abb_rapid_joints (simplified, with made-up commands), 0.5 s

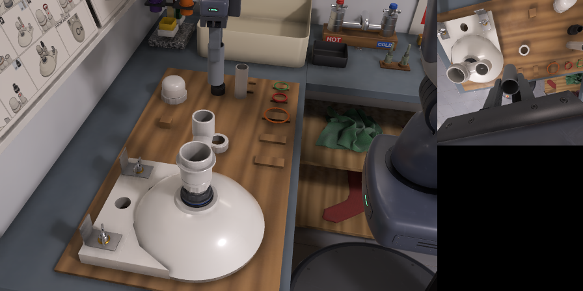R joints 1 26 72 0 82 -7, 519 -6 1086, 0 -1 -100, 11 -99 1, 31. Torso joints 490. Base. Camera 364 744 1494, 14 -75 -65, -98 -21 2
MoveAbsJ [0.6,25.7,72.3,-0.4,82.2,-7.1], v10, fine, tool0;
g_MoveTo 31.2;
Set_torso [489.7];
Set_base [0.0,0.0,0.0];

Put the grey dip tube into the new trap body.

MoveAbsJ [-12.9,31.2,63.6,0.0,85.3,6.4], v300, fine, tool0;
g_MoveTo 27.8;
Set_base [0.0,-0.1,0.0];
